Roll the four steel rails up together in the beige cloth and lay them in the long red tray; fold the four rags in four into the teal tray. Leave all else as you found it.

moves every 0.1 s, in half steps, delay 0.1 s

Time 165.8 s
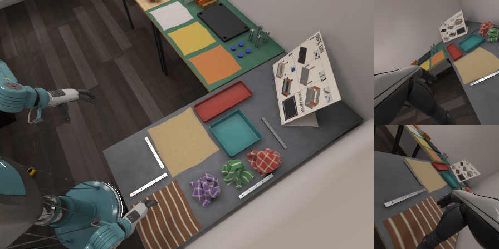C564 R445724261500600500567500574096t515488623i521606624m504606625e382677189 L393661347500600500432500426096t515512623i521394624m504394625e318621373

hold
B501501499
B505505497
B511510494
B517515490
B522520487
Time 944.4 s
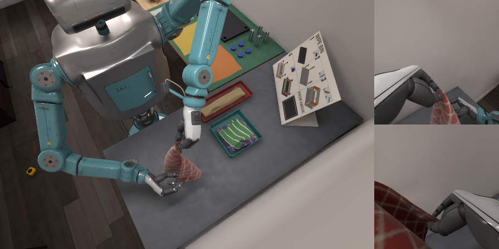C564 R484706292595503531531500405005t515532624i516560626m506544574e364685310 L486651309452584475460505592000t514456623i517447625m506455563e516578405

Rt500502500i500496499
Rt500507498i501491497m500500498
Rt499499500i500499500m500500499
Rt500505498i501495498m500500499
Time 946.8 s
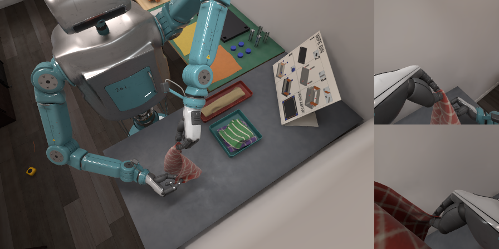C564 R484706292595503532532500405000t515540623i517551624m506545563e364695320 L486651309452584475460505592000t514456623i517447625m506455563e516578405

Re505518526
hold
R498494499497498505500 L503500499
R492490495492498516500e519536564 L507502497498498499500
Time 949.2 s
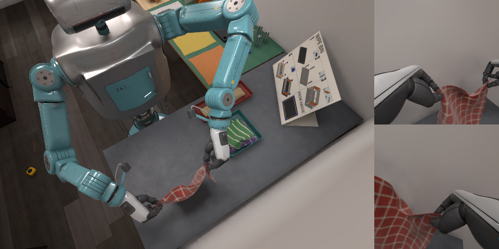C564 R469681265549585518550490414000t514542622i517552624m506545563e375677303 L511666294460585465449511585000t514456623i517447625m506455563e538608399

R513460472482498522500 L535526475497496498500e504528486
R513460472480500521500 L533526473e500526481
R508470479486500515500 L526520481498498499500e503526488
L513508491e503516495
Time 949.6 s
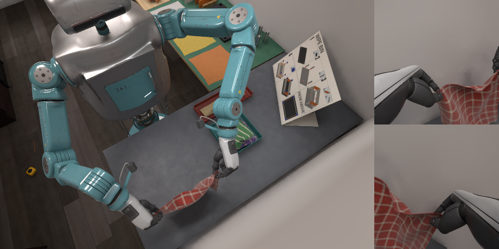C564 R471674259536593508552487416000t514542622i517552624m506545563e381669299 L518671290461584463448513584000t514456623i517447625m506455563e539613396

Le502504501
hold
hold
hold
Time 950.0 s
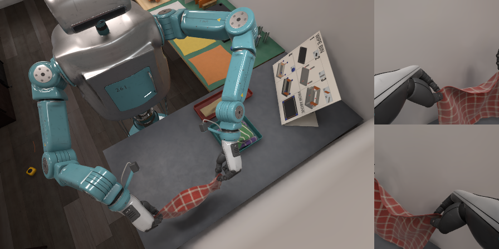C564 R471672258534594506553486416000t514542622i517552624m506545563e383667298 L519672288462584462447514584000t514456623i517447625m506455563e539615396

hold
L500498500
hold
hold
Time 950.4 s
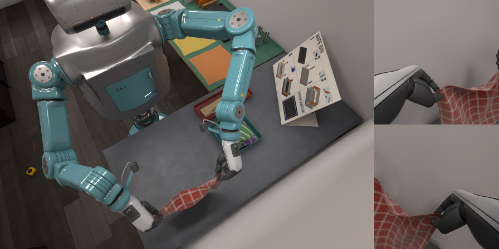C564 R471672258534594506553486416000t514542622i517552624m506545563e383667298 L520672288462584462447514584000t514456623i517447625m506455563e539615396

hold
hold
hold
hold
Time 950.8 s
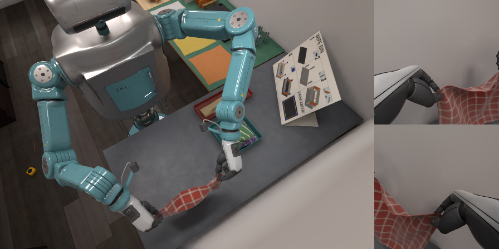C564 R471672258534594506553486416000t514542622i517552624m506545563e383667298 L520672288462584462447514584000t514456623i517447625m506455563e539615396

hold
hold
hold
hold
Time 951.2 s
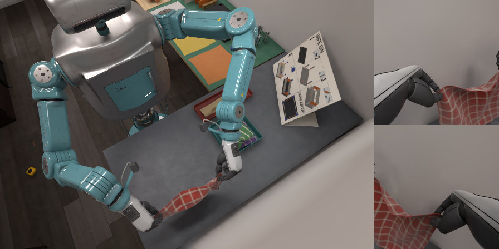C564 R471672258534594506553486416000t514542622i517552624m506545563e383667298 L520672288462584462447514584000t514456623i517447625m506455563e539615396

hold
hold
hold
hold
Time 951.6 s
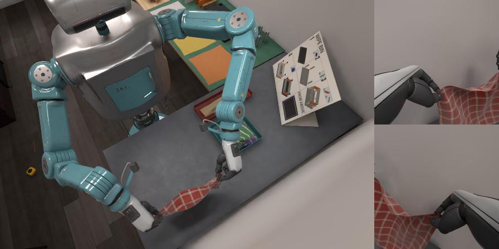C564 R471672258534594506553486416000t514542622i517552624m506545563e383667298 L520672288462584462447514584000t514456623i517447625m506455563e539615396

hold
hold
hold
hold
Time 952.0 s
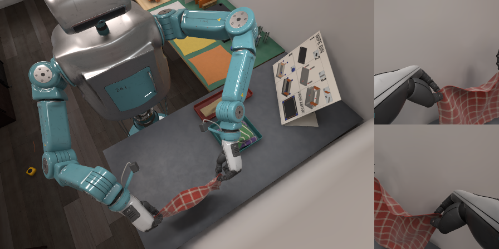C564 R471672258534594506553486416000t514542622i517552624m506545563e383667298 L520672288462584462447514584000t514456623i517447625m506455563e539615396

hold
hold
hold
hold
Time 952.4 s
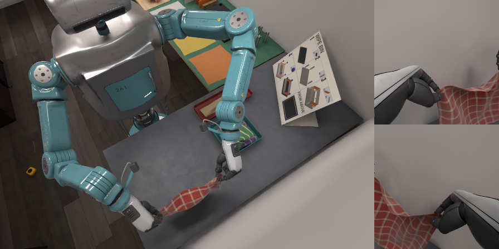C564 R471672258534594506553486416000t514542622i517552624m506545563e383667298 L520672288462584462447514584000t514456623i517447625m506455563e539615396

hold
hold
hold
hold
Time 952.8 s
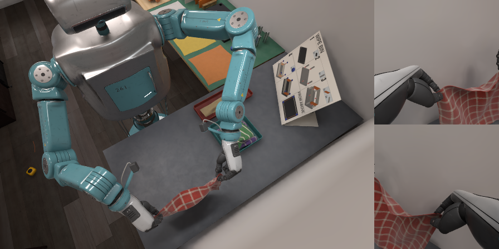C564 R471672258534594506553486416000t514542622i517552624m506545563e383667298 L520672288462584462447514584000t514456623i517447625m506455563e539615396

hold
hold
hold
hold
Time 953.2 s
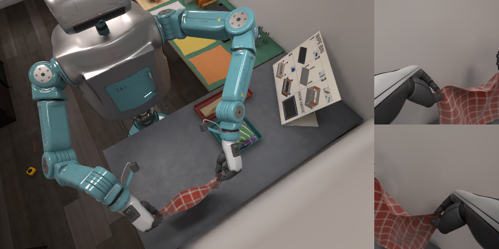C564 R471672258534594506553486416000t514542622i517552624m506545563e383667298 L520672288462584462447514584000t514456623i517447625m506455563e539615396

hold
hold
hold
hold
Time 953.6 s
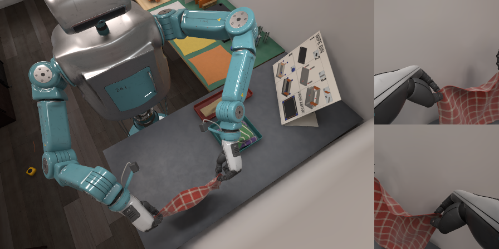C564 R471672258534594506553486416000t514542622i517552624m506545563e383667298 L520672288462584462447514584000t514456623i517447625m506455563e539615396

hold
hold
R488514500 L505514510
R478528501501500503500 L508528521502500501500
R475534510503500502500 L502534527505500503500
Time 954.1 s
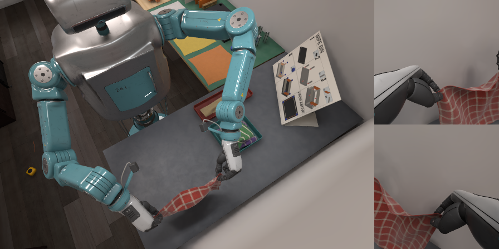C564 R469674258533594506553486416000t514542622i517552624m506545563e380669299 L520674290462584462447514584000t514456623i517447625m506455563e540617397

R478532520505500503500 L492534528505500503500
R479532527505500503500 L484532530505500503500
R481530531507500504500 L482530533505500503500
R480528532507500504500 L479528534505500503500
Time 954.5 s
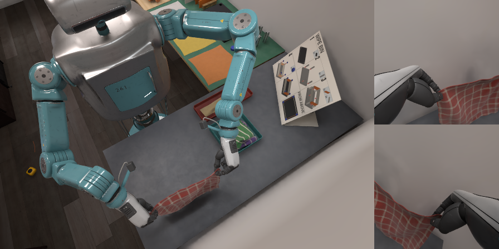C564 R465680262532594508553489416000t514542622i517552624m506545563e376672300 L519680295460585465447510584000t514456623i517447625m506455563e542619400

R479526534505500503500 L479526534505500503500
R478526536505500503500 L477526533507500504500e508508517
R476524535505500503500 L478526536507500504500e508510517
R479524534505500503500 L478526536505500503500e508512517
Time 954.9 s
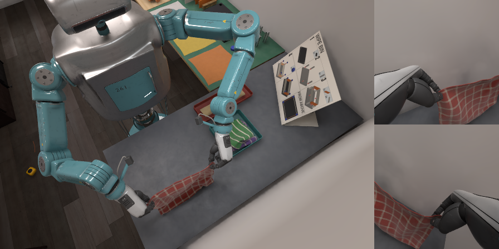C564 R460686269530595512553494415000t514542622i517552624m506545563e371676303 L514686303458585468446505584000t514456623i517447625m506455563e545623404

R479524534505500503500 L478526536505500503500e508514517
R478524536505500503500 L476522535505502503500e507510516
R477524537505500503500 L477522537505502503500e507516516
R478522536505500503500 L477522537505500503500e507516516
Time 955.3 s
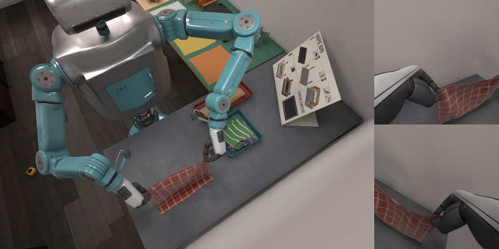C564 R455692278528595515553498415000t514542622i517552625m506545563e364681306 L509691312456585472447501585000t514456623i517447625m506455563e547626408

R478524536507498504500 L478524536505500503500e507516516
R476524535 L476522535505500503500e504514512
R476524535505500503500 L477524537505500503500e505514515
R477522537505500503500 L477522537503500502500e505512515
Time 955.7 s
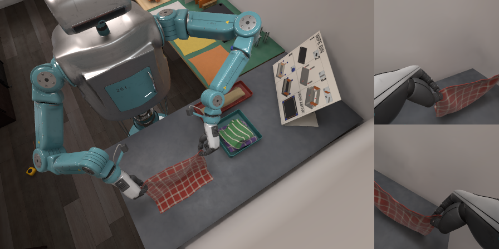C564 R451697285526595518554502416000t514542622i517552625m506545563e360683308 L504696319454585474447497585000t514456623i517447625m506455563e548629411

R477520537504500505500 L477522537503500502500
R477520537505500503500 L477522537505500503500
R477520537505500503500 L477520537505500503500
R477520537505500503500 L477520537503500502500
